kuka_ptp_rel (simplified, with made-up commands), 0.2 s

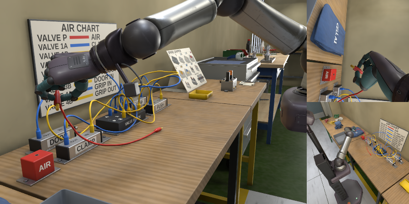R joints -32 60 47 63 67 -49 -137, 594 547 229, 69 -21 -69, 48 85 22, 3, tips 17 34 106, 18 58 108, 6 45 63, -10 43 56, -22 42 51. Torso joints 722. Base. Camera 126 967 366, 45 -86 -24, -89 -46 -2

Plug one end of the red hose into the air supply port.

PTP_REL {A1 1.15, A2 3.86, A3 -2.70, A4 -1.21, A5 -6.25, A6 3.94, A7 -1.34}
GRIP(0.0)
SET_torso({t1 0.8})
